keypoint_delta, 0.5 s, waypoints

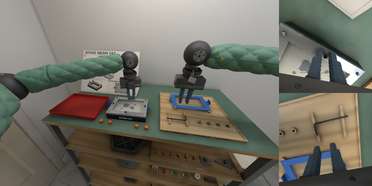R 209 276 392, 0 100 0, -99 0 17, 20. L -48 326 496, 0 100 0, 98 0 18, 16. Base. Camera 379, 0 51 86, 100 0 0

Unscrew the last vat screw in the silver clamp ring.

R500500500 L501499500478501480520501521 B500500500
